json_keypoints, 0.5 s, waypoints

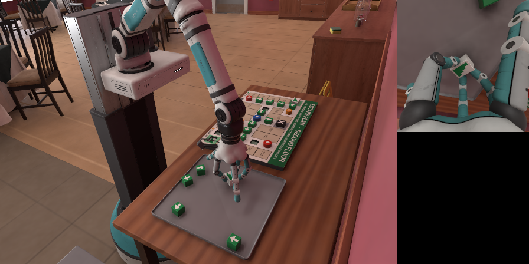R 571 -95 43, 0 0 -100, 52 86 0, 32, tips 0 -23 146, 110 -36 132, 14 20 146, -14 20 146, -112 -36 130. Base. Camera 956 -676 689, -55 63 -55, 78 61 -9
{"arm": {"points": [571.0, -94.4, 163.3, 557.6, -116.9, 43.3, 584.2, -72.6, 43.2], "thumb": [0.0, -23.3, 146.4], "index": [110.1, -35.8, 131.8], "middle": [14.2, 19.6, 146.1], "ring": [-13.9, 19.5, 146.2], "little": [-111.7, -36.4, 129.9]}, "base": [0.0, 0.0, 0.000]}

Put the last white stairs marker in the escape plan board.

{"arm": {"points": [570.9, -94.5, 183.3, 561.7, -110.1, 63.3, 580.1, -79.4, 63.2], "thumb": [0.0, -15.6, 143.0], "index": [99.8, -32.3, 140.4], "middle": [10.0, 13.6, 143.1], "ring": [-10.1, 14.2, 143.6], "little": [-100.0, -32.5, 139.2]}, "base": [-0.1, -0.1, 0.000]}
